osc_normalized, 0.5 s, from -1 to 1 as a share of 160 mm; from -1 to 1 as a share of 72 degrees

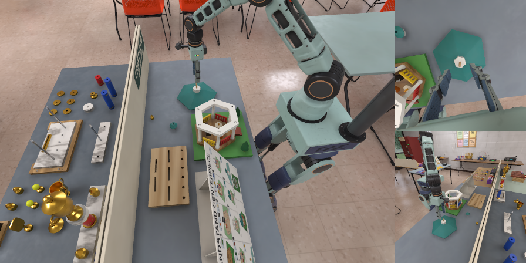R 426 -389 921, 0 1 -100, 5 -100 -1, 54. Base. Camera 522 497 1659, -6 -57 -82, -99 13 -2

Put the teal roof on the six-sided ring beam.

[0.001, -0.004, -0.148, 0.000, 0.000, 0.000, 0.22, 0.000, 0.000, 0.000]
